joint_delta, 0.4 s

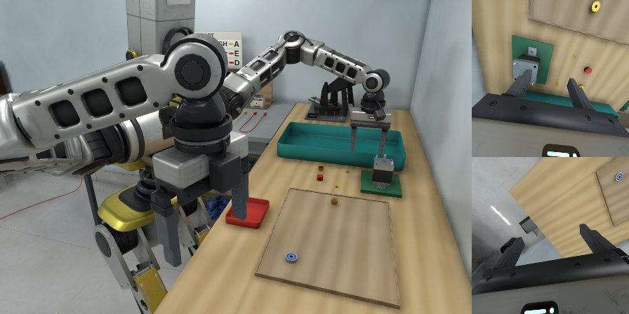R joints 125 44 -101 83 -67 107 -141, 462 -257 1099, 0 0 -100, 0 100 0, 110. L joints -15 119 -2 91 119 -72 111, 384 501 938, 0 0 -100, -93 -36 0, 71. Torso joints 338. Base. Camera 732 -503 1369, -60 68 -42, 75 66 -3

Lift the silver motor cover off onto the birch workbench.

R501500500499500501500500 L292521617324553516402500 B500500500
